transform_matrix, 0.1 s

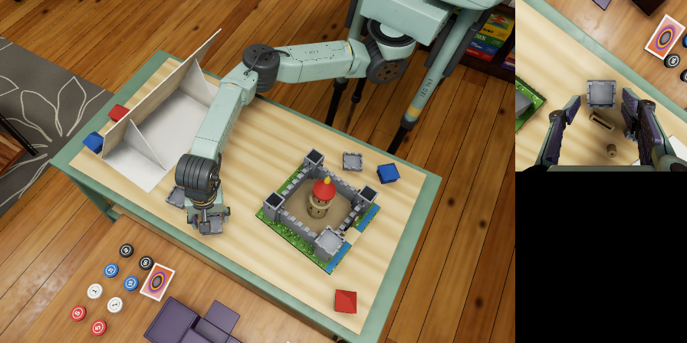R 855 -111 68, 0 0 -100, 68 -73 0, 67. Base. Camera 1064 208 985, -38 -29 -88, -61 79 0
matrix: 0.734 0.679 0.001 0.855 0.679 -0.734 0.001 -0.111 0.002 0.000 -1.000 0.068; gripper: 0.067
base: 0.000 0.000 0.000

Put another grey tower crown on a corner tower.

matrix: 0.735 0.678 0.006 0.855 0.678 -0.735 0.000 -0.111 0.004 0.004 -1.000 0.064
